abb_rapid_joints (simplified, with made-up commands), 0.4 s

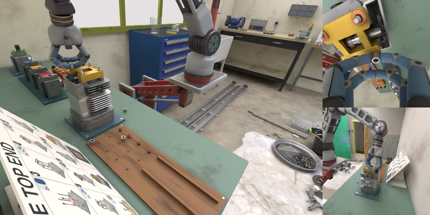R joints 101 37 80 -18 66 15, 93 -603 235, -27 9 -96, -32 -95 0, 11, tips 17 -13 131, 18 14 130, -18 5 129, -18 -5 129. Torso joints 395. Camera 717 -840 445, -53 66 -53, 75 66 7
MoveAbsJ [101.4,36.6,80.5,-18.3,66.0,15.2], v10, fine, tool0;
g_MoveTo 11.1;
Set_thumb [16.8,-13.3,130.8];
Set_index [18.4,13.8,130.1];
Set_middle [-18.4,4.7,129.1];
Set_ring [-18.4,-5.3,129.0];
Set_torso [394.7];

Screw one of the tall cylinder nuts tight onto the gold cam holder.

MoveAbsJ [103.0,41.5,71.4,-11.3,80.0,51.7], v100, fine, tool0;
g_MoveTo 0.0;
Set_thumb [18.1,6.9,115.8];
Set_index [18.4,-16.5,108.0];
Set_middle [-18.4,-21.2,107.3];
Set_ring [-18.4,20.7,108.0];
